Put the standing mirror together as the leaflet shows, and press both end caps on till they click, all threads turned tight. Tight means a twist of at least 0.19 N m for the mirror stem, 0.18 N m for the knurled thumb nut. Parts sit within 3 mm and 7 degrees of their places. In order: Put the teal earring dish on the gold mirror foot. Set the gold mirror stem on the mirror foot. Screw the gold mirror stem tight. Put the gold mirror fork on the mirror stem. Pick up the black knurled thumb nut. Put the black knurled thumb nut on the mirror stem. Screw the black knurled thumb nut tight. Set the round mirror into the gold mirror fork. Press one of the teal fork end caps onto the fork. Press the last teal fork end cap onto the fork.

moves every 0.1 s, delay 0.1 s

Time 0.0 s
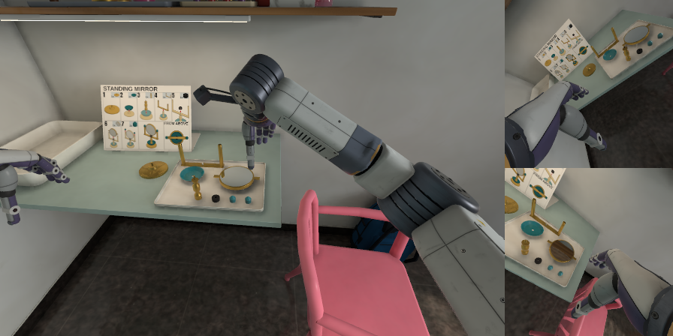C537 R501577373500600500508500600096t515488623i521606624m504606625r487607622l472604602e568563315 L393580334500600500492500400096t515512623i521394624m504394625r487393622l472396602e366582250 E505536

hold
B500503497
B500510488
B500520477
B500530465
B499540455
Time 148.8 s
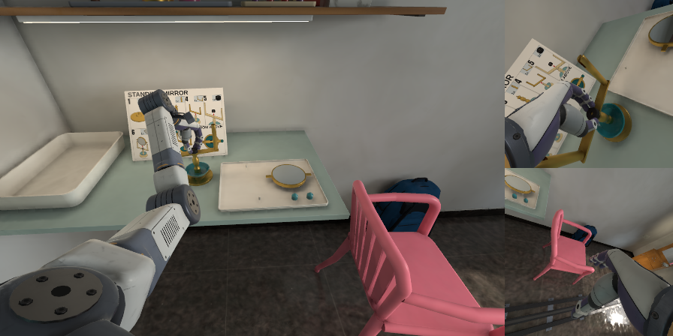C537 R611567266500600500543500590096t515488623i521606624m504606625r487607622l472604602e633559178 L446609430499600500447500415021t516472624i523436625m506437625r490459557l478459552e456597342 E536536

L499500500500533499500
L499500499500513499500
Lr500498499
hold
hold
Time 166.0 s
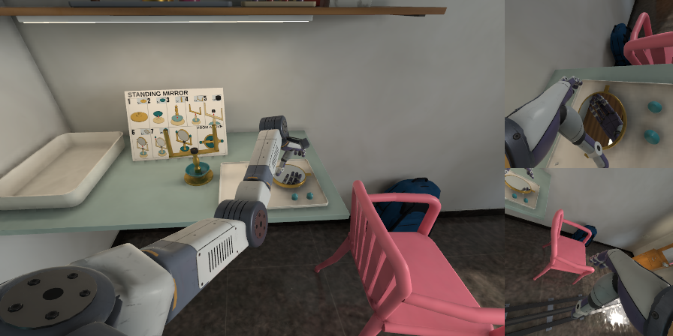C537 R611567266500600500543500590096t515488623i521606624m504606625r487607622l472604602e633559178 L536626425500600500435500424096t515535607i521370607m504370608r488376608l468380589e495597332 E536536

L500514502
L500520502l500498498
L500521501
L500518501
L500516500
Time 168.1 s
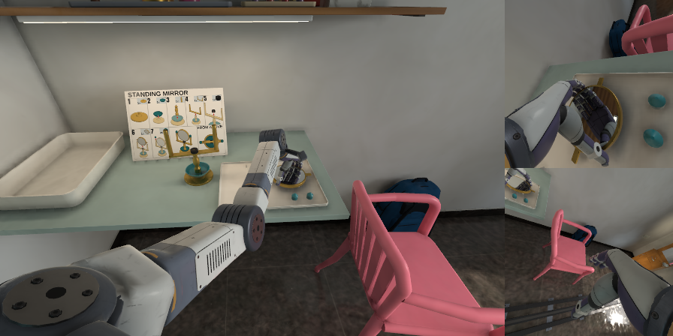C537 R611567266500600500543500590096t515488623i521606624m504606625r487607622l472604602e633559178 L536637425500600500435500424096t515530613i521379615m504381619r487384616l471386595e494600332 E536536

Lt500483508i500512505m500505500
Li500510504m500506501
Lt500484507i499512505m500508503r500506502l500501501
Lt499485506m501509503
Lt498486506i499513506r501506502
hold
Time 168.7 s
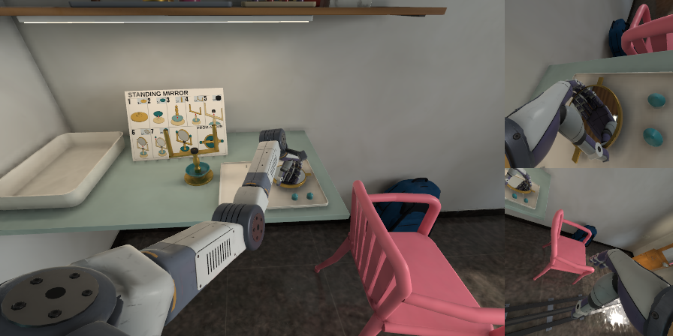C537 R611567266500600500543500590096t515488623i521606624m504606625r487607622l472604602e633559178 L536637425500600500435500424096t517526616i521380616m504381618r487385617l472390598e494599332 E536536

L501497501
L500489501t498487505m501510503
L496479500503501500500e505500497
L490468500506502501500t497488504e504504495
L482459499510502503500e493511497
L474449500514503504500e475515503
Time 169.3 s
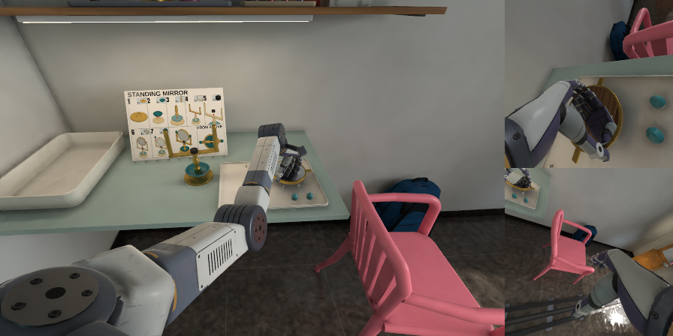C537 R611567266500600500543500590096t515488623i521606624m504606625r487607622l472604602e633559178 L535630425500600503434502425096t517526616i521380616m504381618r487385617l472390598e495599331 E536536

L470445500516504505500t495489504m501511503e462513508
L469444499516504505500e465508509
L468443499517504506500t494490503e474503508
L468442499517505506500
L465447500518504505500
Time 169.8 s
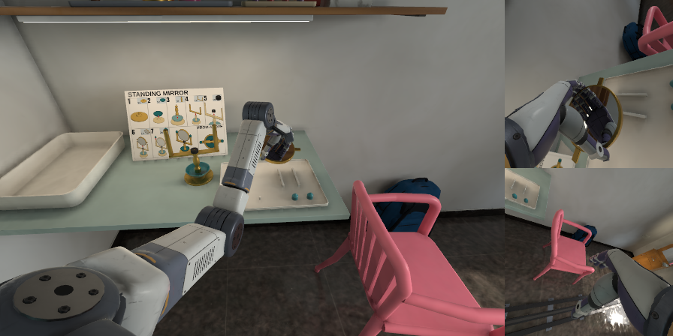C537 R611567266500600500543500590096t515488623i521606624m504606625r487607622l472604602e633559178 L520603426492595530429516431096t517525616i521380616m504381618r487385617l472390598e482605333 E536536

L461457500520503504500
L452471500525502504500t494492503m501512504r502506502
L444486501529501503500
L437498501532500503500
L435503501533499502500e447540460
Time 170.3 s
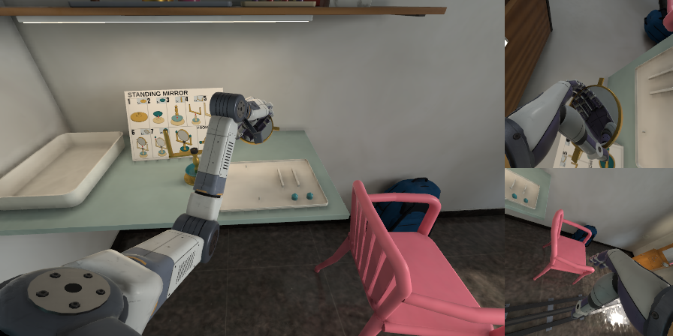C537 R611567266500600500543500590096t515488623i521606624m504606625r487607622l472604602e633559178 L499584427487575564424534445096t515526616i522380616m504381618r488385617l472390598e465612331 E536536

L434504501534498501500e448534456
L434504502533496500500e448526456
L435503503532495498500e448515461
L436503504530493495500e446505467
L443503503526493494500
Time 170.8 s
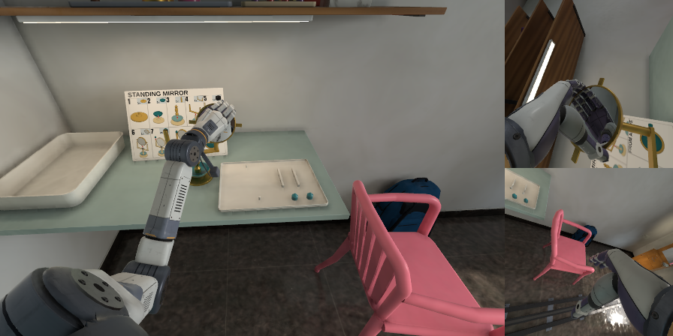C537 R611567266500600500543500590096t515488623i521606624m504606625r487607622l472604602e633559178 L466584429483529594425558468096t515526616i522381616m504381619r488385617l472390598e439627310 E536536

L455502502521494495500t496492503i498513505m501512503r501507502
L471501502514496497500
L487500502507497499500
hold
hold
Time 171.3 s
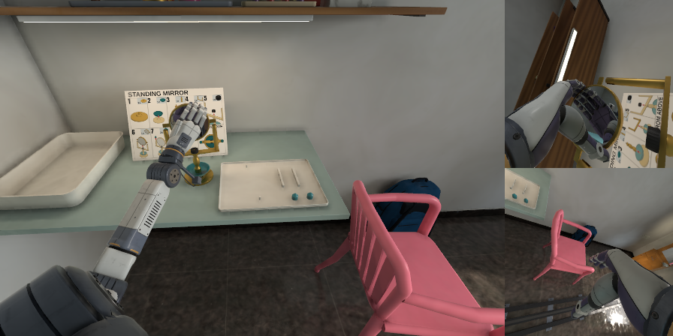C537 R611567266500600500543500590096t515488623i521606624m504606625r487607622l472604602e633559178 L446585430476500597432571483096t517526616i522381616m505381619r488386617l472390598e421624303 E536536

hold
hold
hold
L500502499499501501500
L499503497499501502500
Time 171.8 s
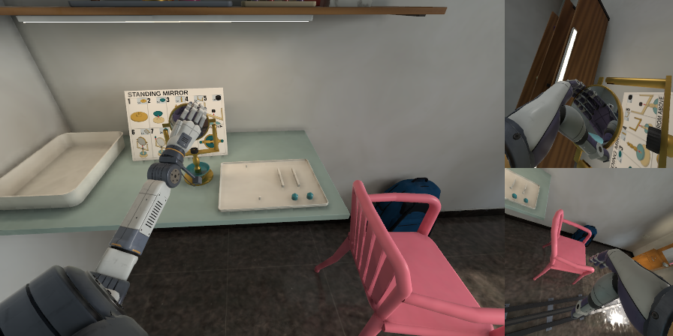C537 R611567266500600500543500590096t515488623i521606624m504606625r487607622l472604602e633559178 L446584430475500597432571482096t517526616i522381616m505381619r488386617l472390598e422624303 E536536

L498504497
L499503498t495491503m500513503
L500503500
L500504500
L500504500
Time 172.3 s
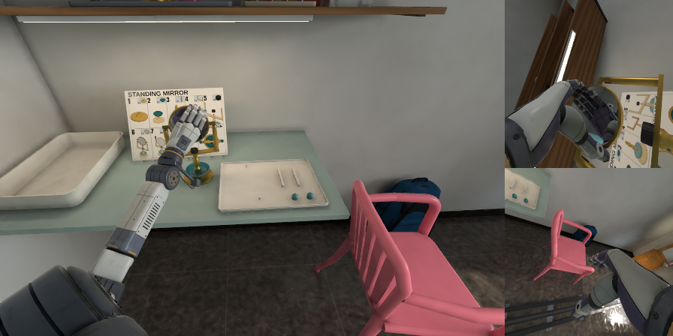C537 R611567266500600500543500590096t515488623i521606624m504606625r487607622l472604602e633559178 L446586429476501597430570482096t517526616i522381616m504381619r488386617l472390598e420624302 E536536

L500505500
hold
hold
hold
L500501500r503507503
L500498500
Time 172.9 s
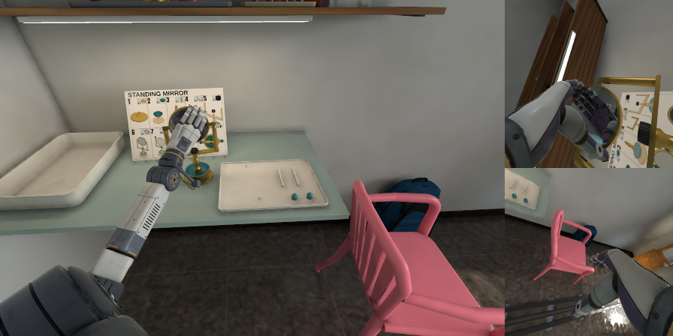C536 R611567266500600500543500590096t515488623i521606624m504606625r487607622l472604602e633559179 L446587429476500597431570483096t516526616i521381616m504381619r487385617l472390598e419624302 E536536

L500496500
L500495500m501513503r503509503
L500495499
L500496498
L500499498
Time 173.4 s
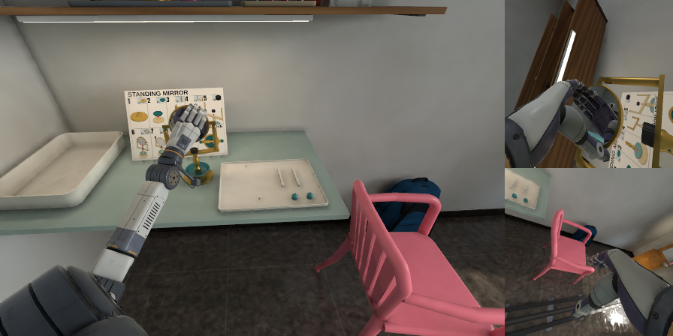C537 R611567266500600500543500590096t515488623i521606624m504606625r487607622l472604602e633559178 L446586429476501597430570482096t517526616i522381616m504381619r488386618l472390598e420624302 E536536

L500502499
L500503500
L500504500
L500504499
L500505499
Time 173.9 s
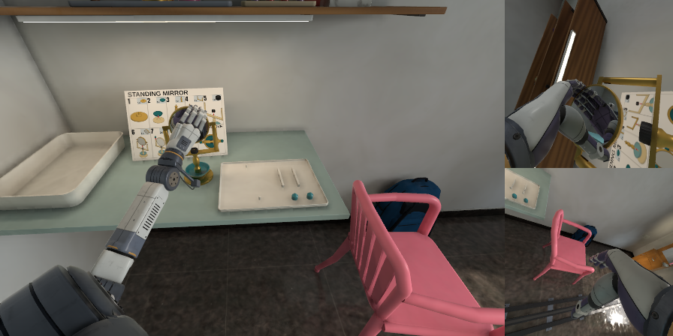C537 R611567266500600500543500590096t515488623i521606624m504606625r487607622l472604602e633559178 L446587429476500597430570482096t517526616i522381616m504381619r488386618l472390598e420624301 E536536

L500505500
hold
hold
L500502501
L500499500
L500496500
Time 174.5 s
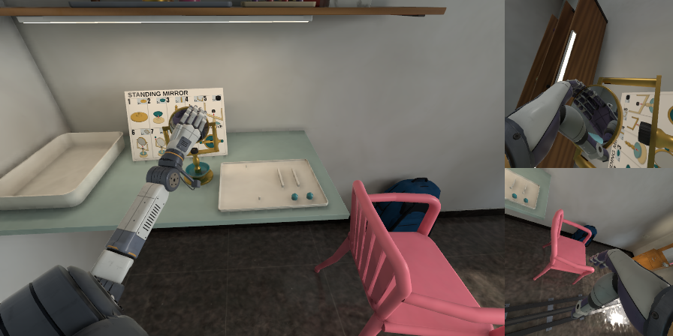C536 R611567266500600500543500590096t515488623i521606624m504606625r487607622l472604602e633559179 L446587429476500597431570483096t516526616i521381616m504381619r488385618l472390598e419624302 E536536

L500495501
L500495502
L499497502
hold
L500501501
